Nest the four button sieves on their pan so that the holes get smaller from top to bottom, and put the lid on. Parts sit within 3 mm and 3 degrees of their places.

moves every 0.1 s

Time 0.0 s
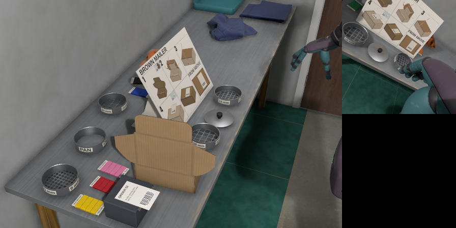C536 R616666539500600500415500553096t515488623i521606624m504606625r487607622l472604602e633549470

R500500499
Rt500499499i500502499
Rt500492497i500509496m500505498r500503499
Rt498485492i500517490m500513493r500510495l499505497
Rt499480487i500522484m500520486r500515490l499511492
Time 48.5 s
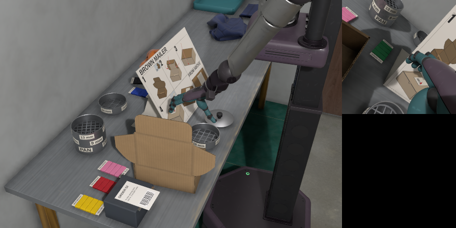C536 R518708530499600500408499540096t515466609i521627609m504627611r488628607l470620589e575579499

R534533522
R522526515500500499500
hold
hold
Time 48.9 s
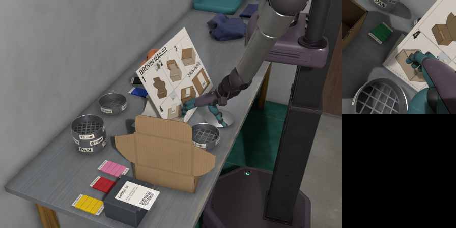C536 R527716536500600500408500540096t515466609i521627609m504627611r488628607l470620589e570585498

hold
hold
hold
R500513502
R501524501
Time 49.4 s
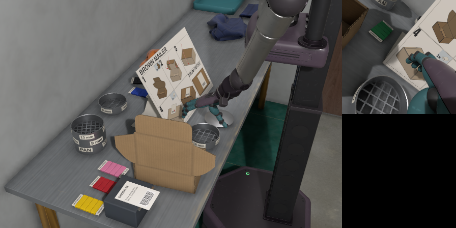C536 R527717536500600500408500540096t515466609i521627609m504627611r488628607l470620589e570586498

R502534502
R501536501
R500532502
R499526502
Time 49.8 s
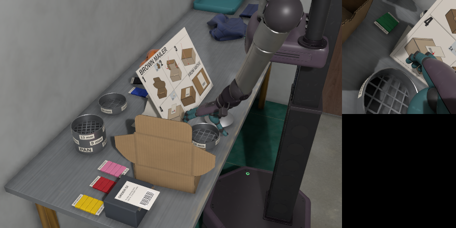C536 R528728535500600500408500540096t515466609i521627609m504627611r488628607l470620589e568597496

hold
R500509502
R500504502
hold
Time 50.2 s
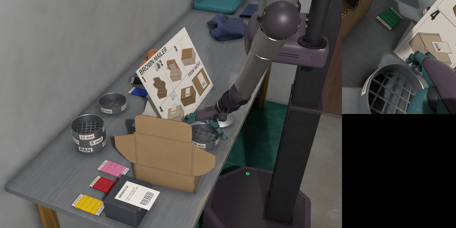C536 R528732536500600500408500540096t515466609i521627609m504627611r488628607l470620589e567601496

hold
hold
Rt500505504i500497503m500495504r500495504l501494505
hold
Rt501504504i500496504m500495504r500495504l501495505
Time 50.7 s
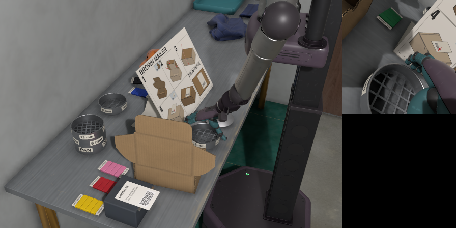C536 R528732536500600500408500540096t514470612i521625611m504624614r488624611l472614595e567601496

Rt501502502i500495504m500495504r500495504l500494504
Rt500502501i500495504m500496504r500495504l500489507
Rt500502501i500494504m500495503r500495504l500496503
Rt500504503i500495504m500495504r500494504l500496503
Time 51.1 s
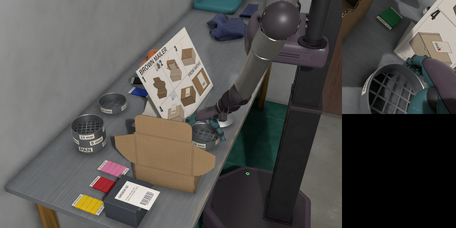C536 R528732536500600500408500540096t515473614i521619616m504618618r488618615l472605602e567601496

Rt500505503i500495503m500495503r500494504
Rt500505503i500494504m500495503r500494503l500496502
Rt500505503i500499500m500494503r500494503l500497502
Rt500504503m500495503r500494503l500499501
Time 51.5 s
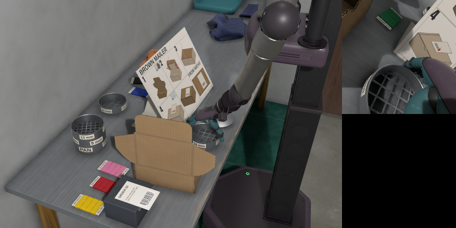C536 R528732536500600500408500540096t515478618i521615619m504612622r488610620l472602604e567601496

Rt500501500i500496502m500500499l500503499
Rt500510503i500491504m500498500r500498501
Rt500520505i499486505m500494500r500496501
Rt500525506i499484505m500491502r500495501
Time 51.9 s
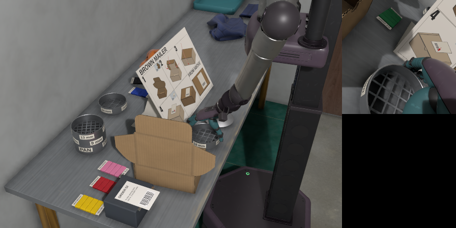C536 R528732536500600500408500540096t516482620i521613620m504612622r488608621l472604602e567601496

Ri499484505
R498496502
R497486501t499522504
R493472499t498521504m501490502
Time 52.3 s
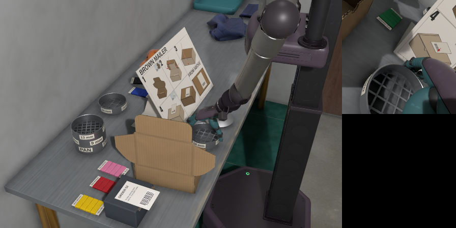C536 R528730535500600500408500540096t517483621i521614620m503613622r487608621l472604602e567599496

R488458495500499500500
R480449491
R471445487500498500500e526449509
R465446485500498500500t496520504i499482506m501489502r501494502e531455509
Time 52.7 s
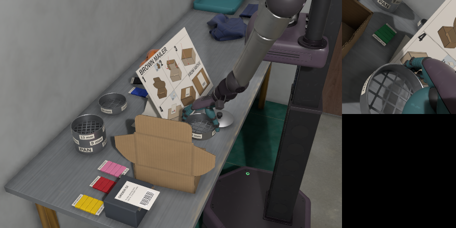C536 R523716533500600500408500539096t517484621i521614619m504613622r487608621l472604602e569584498

R459448483500497500500e533464507
R453453482500497500500
R447459482500497500500r501492502
R441468483500496500500t496520504
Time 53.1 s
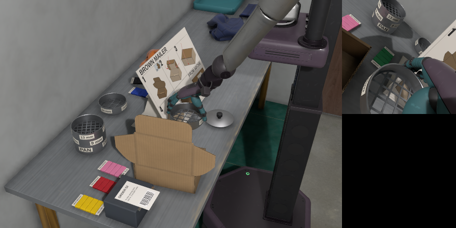C536 R509700526500600500407500536096t515483621i521614620m504612622r487608621l472604602e575574501

R437476485500496500500
R433483489500496501500
R431489495500496501500
R430494500500496501500
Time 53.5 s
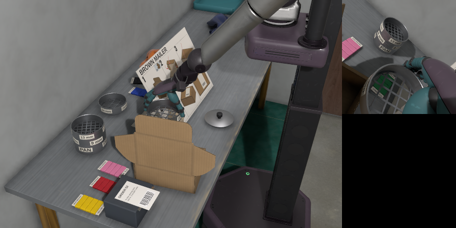C536 R488693522500600500405500532096t515482620i521614620m504612622r487608621l472604602e569575502

R429498505500496500500
R429501508500497500500
R429503510499497500500
R429505511499497501500t497520504r502493502
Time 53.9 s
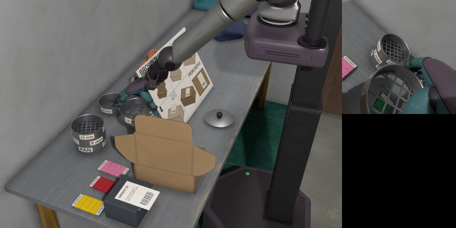C536 R466693523501600500404500528096t515482620i521614620m504612622r487608621l472604602e552579507

R429506512499496501500
R430507512
R430508512500497500500e461536517
R432510512e464541517
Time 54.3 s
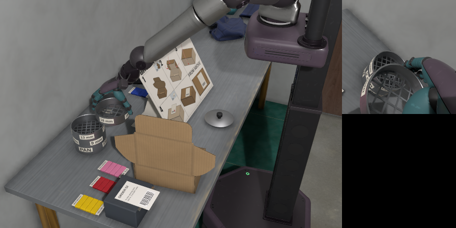C536 R443695526500600500403500524096t515483620i522614620m504612622r488608621l472604602e537588514

R435511511500498501500t498519503i499483505r501492502e466542519
R444513509500498501500e470541519
R455514508e477536517
R470513505e485526512
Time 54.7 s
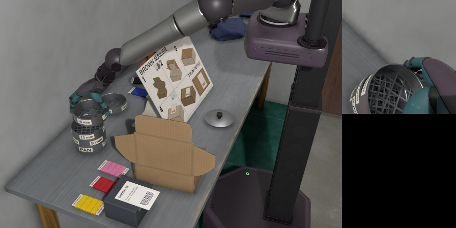C536 R424699529500600501403500522096t515483620i522614620m504612622r488608621l472604602e526601521

Re493515505
R493504501
Rt497517503m500488502
hold
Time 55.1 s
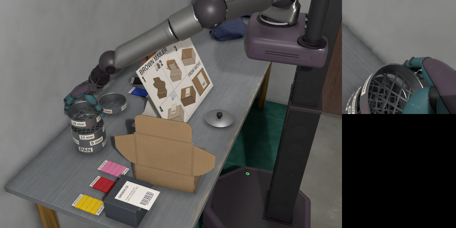C536 R420701530500600500402500522096t516483620i522614620m504612622r488608621l472604602e523605523

R499501502
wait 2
R499502501
R499504502
R500505502499500499500
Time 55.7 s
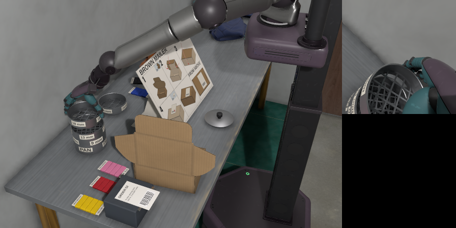C536 R420701530500600500402500522096t515483620i522613620m504612622r488608621l472604602e523605523

R500506503t496516503i498483505r501491502
R500507503
R500507502
R500507502
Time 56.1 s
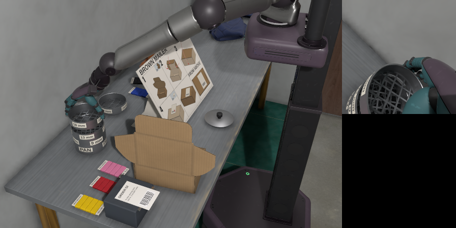C536 R421703530501600500402501522096t515483620i521613620m504612622r488607622l472604602e522606524

R500507502
R500507503
R500507502
R499507502
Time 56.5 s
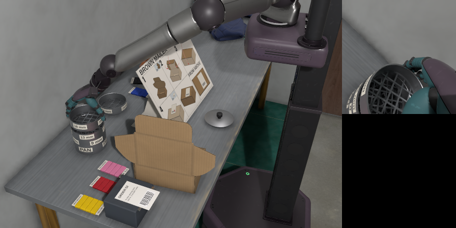C536 R421705531501600500402501522096t515483620i521613620m504612622r488607622l472604602e522607524

R499507501
R499508502
R499508502
R500508502
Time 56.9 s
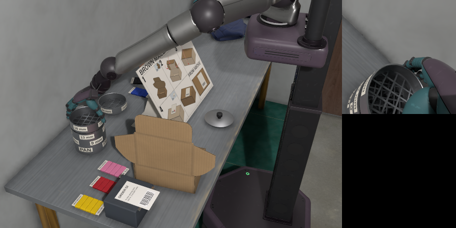C536 R421707531501600500402501522096t515483620i521613620m504612622r488607622l472604602e522609524

R500508502
R500506502
hold
R499503502500500499500
hold
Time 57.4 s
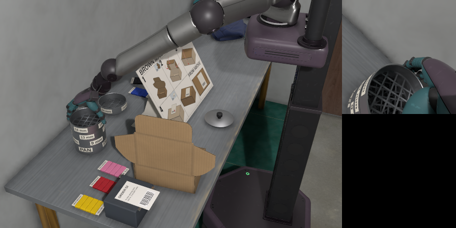C536 R421709531500600500402500522096t515483620i521613620m504612622r488607622l472604602e522610524

hold
hold
R499501501500500500500
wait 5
Rt495516503m501488502r502491502
hold
Rt497515503i499485505
Rt498507502i499493503m500494501r501496501
Rt500499500i500501500m500501500r500501500
Rt500498498i500502498m500502498r500502499l500502498
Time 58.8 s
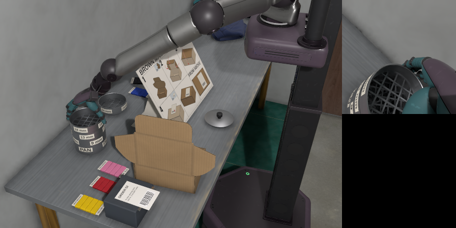C536 R421708531501600500402501522096t515481620i521615619m504613622r488609621l472605602e522610524

Rt497497497i500503497m500504497r500504497l500505497
Rt500491494i500510491m500507493r500514490l499514489
Rt501485488i500513490m500512491r500516488l498515487
Rt499490492i500508494m500511492r500511492
